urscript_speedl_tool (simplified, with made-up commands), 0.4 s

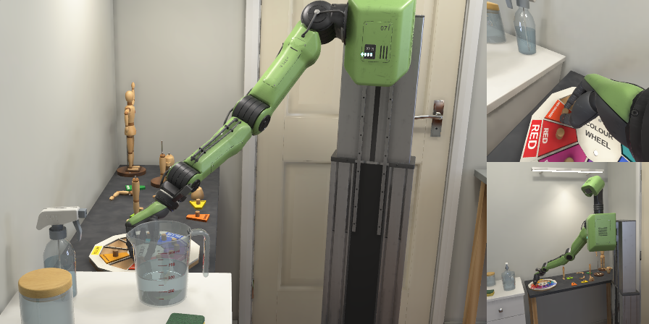R -236 616 1365, 2 93 -36, -98 -5 -19, 5, tips 16 33 124, 16 61 126, 7 45 63, -11 43 55. Base. Camera 651, 1 26 97, 100 -2 0

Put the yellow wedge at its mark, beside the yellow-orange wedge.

speedl(in_tool([0.006, 0.001, -0.019, 0.00, 0.00, 0.00]), a=5)
rq_move(199)
set_thumb([-0.003, -0.025, 0.000])
set_index([-0.003, 0.024, 0.000])
set_middle([0.000, -0.003, 0.013])
set_ring([0.003, -0.008, 0.019])
set_base([0.000, 0.000, 0.000])
